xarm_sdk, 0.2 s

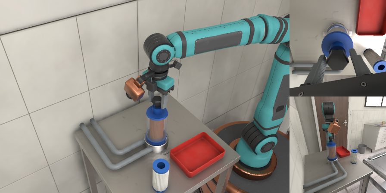R 606 -156 238, 0 1 -100, -23 97 1, 50. Camera 1077 467 928, -42 -63 -65, -83 56 0
arm.set_servo_cartesian([606.1, -155.7, 238.2, 179.5, -0.1, -166.4])
arm.set_gripper_position(388)

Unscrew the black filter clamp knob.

arm.set_servo_cartesian([606.5, -155.7, 238.9, 179.6, 0.1, -202.0])
